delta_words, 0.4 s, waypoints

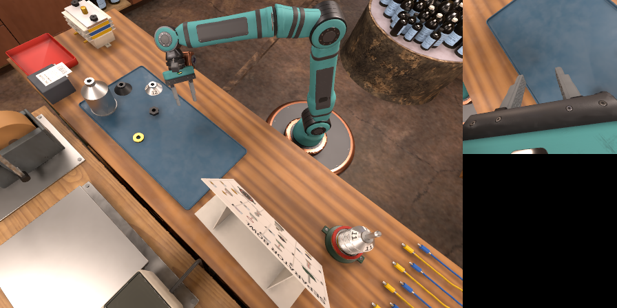R -115 772 634, 27 76 -59, -91 0 -41, 54. Base. Camera 874, 7 88 46, 100 -8 0

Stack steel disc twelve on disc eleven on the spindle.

R left 127 down 18 away 107 tipaway 0 B500500500
